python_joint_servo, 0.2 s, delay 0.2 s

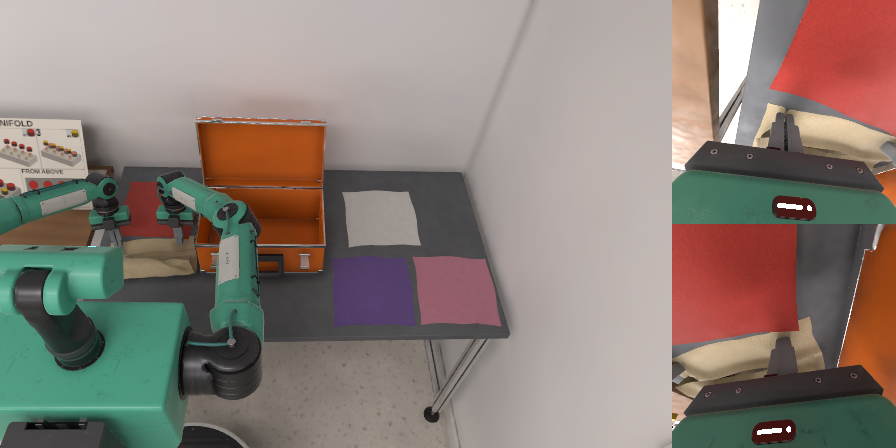R joints 82 -3 -114 42 -65 81 -139, 669 17 16, -30 1 -95, 0 -100 -1, 0. L joints 80 28 -104 66 104 -81 48, 651 207 16, -31 -8 -95, 24 -97 0, 2. Torso joints 710. Base. Camera -331 -364 1329, 64 -8 -77, -3 -100 8
right.servo_j([1.435, -0.048, -1.983, 0.736, -1.141, 1.415, -2.424])
right.gripper.move(0.000)
left.servo_j([1.403, 0.493, -1.814, 1.145, 1.819, -1.421, 0.846])
left.gripper.move(0.002)
torso.move(0.710)
base.move(0.000, 0.000, 0.000)

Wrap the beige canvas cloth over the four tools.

right.servo_j([1.450, -0.034, -1.979, 0.758, -1.140, 1.423, -2.417])
right.gripper.move(0.015)
left.servo_j([1.400, 0.492, -1.814, 1.144, 1.819, -1.418, 0.846])
left.gripper.move(0.005)
